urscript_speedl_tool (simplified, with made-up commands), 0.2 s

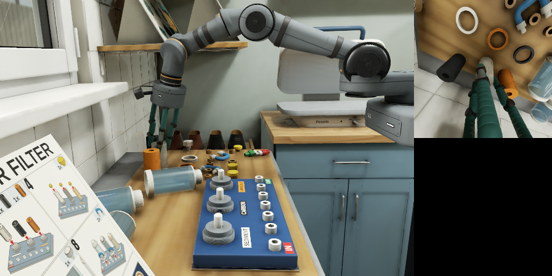R -158 274 1024, -24 96 11, 88 27 -39, 46. Base. Camera 1207, -1 24 97, 100 3 0

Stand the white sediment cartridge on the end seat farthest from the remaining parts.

speedl(in_tool([-0.005, -0.003, -0.035, -0.01, -0.01, -0.04]), a=5)
rq_move(183)
set_base([0.000, 0.000, 0.00])
